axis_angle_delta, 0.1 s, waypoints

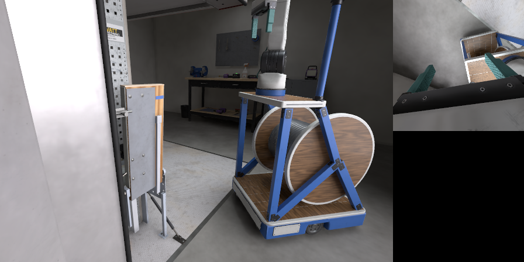R 487 266 1111, 0 0 -100, 0 -100 0, 110. Camera 891 1052 941, -17 -94 -28, -98 18 1

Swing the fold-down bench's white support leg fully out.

stay
